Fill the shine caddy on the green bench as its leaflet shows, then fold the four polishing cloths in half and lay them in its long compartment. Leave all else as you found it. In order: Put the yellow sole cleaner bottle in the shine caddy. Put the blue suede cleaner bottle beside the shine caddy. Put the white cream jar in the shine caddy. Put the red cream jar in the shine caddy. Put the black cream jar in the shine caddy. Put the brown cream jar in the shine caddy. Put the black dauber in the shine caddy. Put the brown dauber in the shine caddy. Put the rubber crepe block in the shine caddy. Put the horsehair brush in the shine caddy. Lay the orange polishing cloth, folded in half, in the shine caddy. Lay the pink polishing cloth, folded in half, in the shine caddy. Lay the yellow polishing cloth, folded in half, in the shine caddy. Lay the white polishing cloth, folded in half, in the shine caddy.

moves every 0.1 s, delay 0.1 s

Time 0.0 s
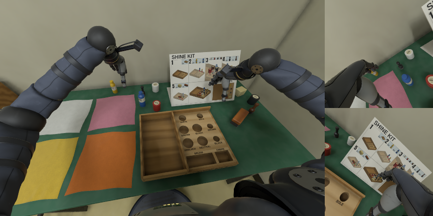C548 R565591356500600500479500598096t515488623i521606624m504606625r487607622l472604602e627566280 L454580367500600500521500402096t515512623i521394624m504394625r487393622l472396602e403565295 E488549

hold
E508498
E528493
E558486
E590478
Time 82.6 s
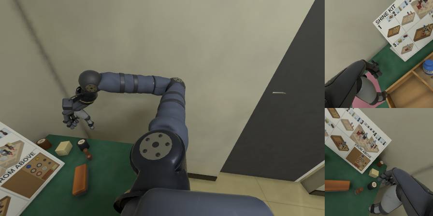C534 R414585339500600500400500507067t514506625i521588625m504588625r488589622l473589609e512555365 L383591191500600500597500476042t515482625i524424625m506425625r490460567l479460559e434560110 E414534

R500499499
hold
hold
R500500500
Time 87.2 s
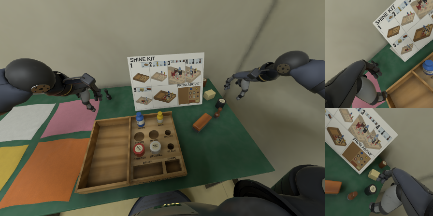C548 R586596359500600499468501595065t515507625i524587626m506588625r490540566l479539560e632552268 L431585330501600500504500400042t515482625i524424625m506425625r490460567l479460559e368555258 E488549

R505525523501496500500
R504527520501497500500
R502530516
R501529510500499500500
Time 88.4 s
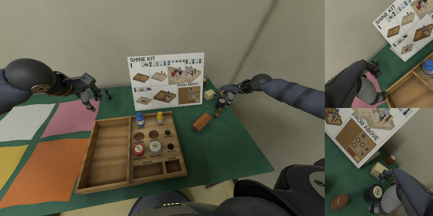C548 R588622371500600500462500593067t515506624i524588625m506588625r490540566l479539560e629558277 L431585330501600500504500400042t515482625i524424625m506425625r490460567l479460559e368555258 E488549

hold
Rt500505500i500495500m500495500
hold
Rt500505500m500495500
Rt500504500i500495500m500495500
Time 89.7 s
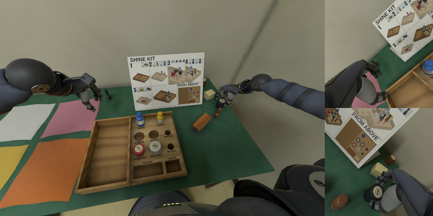C548 R588622371500600500462500593044t515515625i524573626m506573626r490540566l479539560e629558277 L431585330501600500504500400042t515482625i524424625m506425625r490460567l479460559e368555258 E488549

Rt501514498i499497499m500497498r500500497l500500497
Rt501518497i499495498m500493498l501500497
Rt501515498i499494499r500500497
Rt501515498i499492499m500492498r500500497l501501497
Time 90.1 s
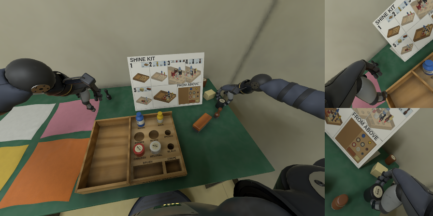C548 R588622371500600500462500593041t515517624i524573625m506574625r490540563l479539557e629558277 L431585330501600500504500400042t515482625i524424625m506425625r490460567l479460559e368555258 E488549

hold
Rr500500497l500500498
Rr500500497l500500498
R500497499
R500493499r499501498l500501498
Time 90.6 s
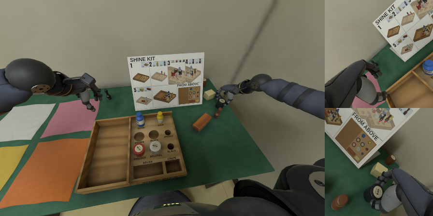C548 R588622370500600500462500593041t515517624i524573626m506573625r491540559l479540554e629558277 L431585330501600500504500400042t515482625i524424625m506425625r490460567l479460559e368555258 E488549

R500487500
R500482500
R500476500r500501498l500501499
R500471500
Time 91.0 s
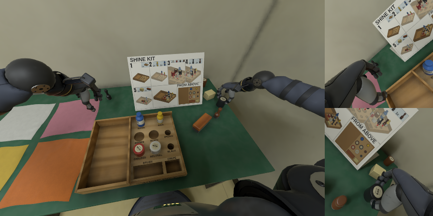C548 R588616370500600500462500593041t515517624i524573626m506573625r490541558l479541552e629557276 L431585330501600500504500400042t515482625i524424625m506425625r490460567l479460559e368555258 E488549

R499466499
R498463497500499500500r500502499
R493466493500497500500
R486475485500493500500
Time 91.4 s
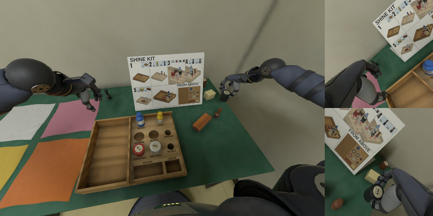C548 R587604370500600500462500592041t515517624i524573626m506573625r490542556l478542551e630555275 L431585330501600500504500400042t515482625i524424625m506425625r490460567l479460559e368555258 E488549

R478485477500489500500
R474492472500487500500
R471496470500485500500
R470498469500485500500
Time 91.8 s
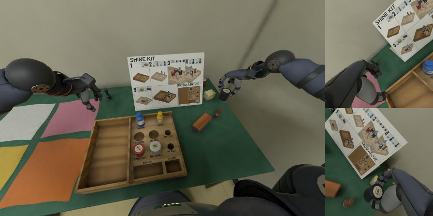C548 R577596360501600500447500585041t515517624i524573626m506573625r490543556l478542551e631553271 L431585330501600500504500400042t515482625i524424625m506425625r490460567l479460559e368555258 E488549

R470497468499485501500
R470497468499485501500
R471497469500485500500
R470497469500485500500
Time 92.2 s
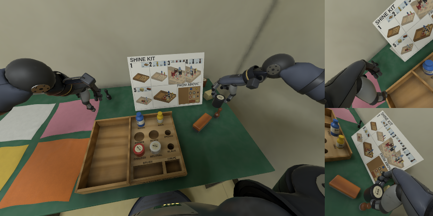C548 R564595346500600500429500571041t515517624i524573626m506573625r490543556l478542551e632552268 L431585330501600500504500400042t515482625i524424625m506425625r490460567l479460559e368555258 E488549

R470497469499485500500
R470498469499484501500
R468498472500484501500
R465498477500485500500
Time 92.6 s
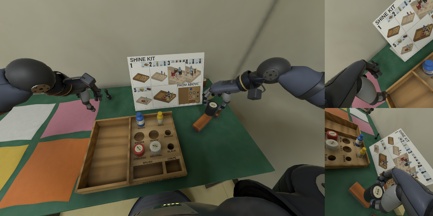C548 R553594334500600500416500555041t515517624i524573626m506573625r490543556l478542551e632552269 L431585330501600500504500400042t515482625i524424625m506425625r490460567l479460559e368555258 E488549

R463499482499485500500e491505526 Le500500501
R461501486499485500500e487505532 Le500500501
R459501488500485500500e485506536
R459501488500485500500e479509539
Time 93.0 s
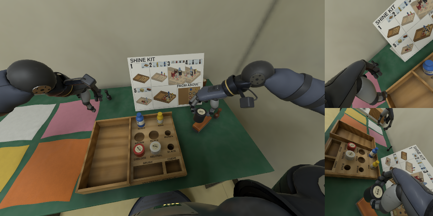C548 R535595325500600500405500532041t515517624i524573626m506573625r490543556l478542551e626556283 L431586330500600500504500400042t515482625i524424625m506425625r490460567l479460559e368556258 E488549

R459500488500485501500
R459500488500485501500
R459501489500486500500
R459501490500487500500
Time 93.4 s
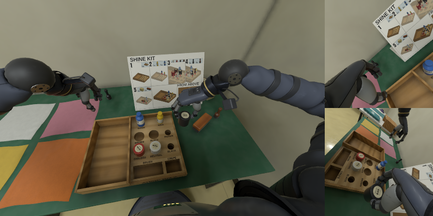C548 R517594320500600500400500510041t515517624i524573626m506573625r490543556l478542551e615559300 L431585330500600500504500400042t515482625i524424625m506425625r490460567l479460559e368555259 E488549

R458502492500488501500
R458504494500490501500
R460506496500493500500e462504528
R463510498500494500500e465503523
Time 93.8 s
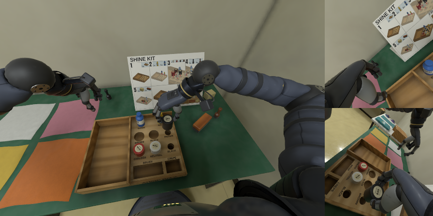C548 R499596317500600500400500493041t515517624i524573626m506573625r490543556l478542551e599562314 L431585330500600500504500400042t515482625i524424625m506425625r490460567l479460559e368555259 E488549

R471515499
R483522499500498500500
R493524499
R498523500
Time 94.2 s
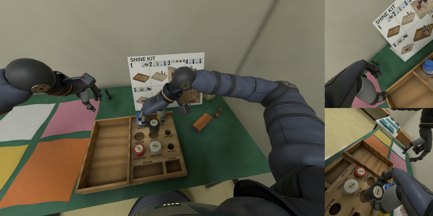C548 R489604317501600500401501488041t515517624i524573626m506573625r490543556l478542551e591566318 L431585330501600500504500400042t515482625i524424625m506425625r490460567l479460559e368555259 E488549

R500520500
R500515500
R500509500
hold
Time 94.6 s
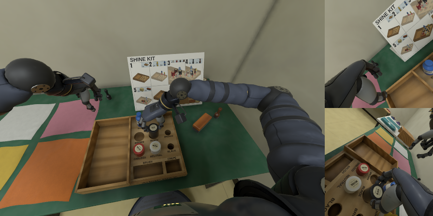C548 R489612317500600500401500488041t515517624i524573626m506573625r490543556l478542551e591570317 L431585330501600500504500400042t515482625i524424625m506425625r490460567l479460559e368555259 E488549

hold
hold
R500500500
hold
R499501500
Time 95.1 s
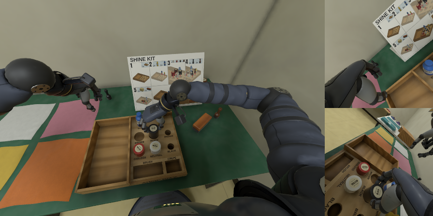C548 R489612317500600500401500488041t515517624i524573626m506573625r490543556l478542551e591570317 L431585330501600500504500400042t515482625i524424625m506425625r490460567l479460559e368555259 E488549

R499502501
R499503501
R499503501
R500503500
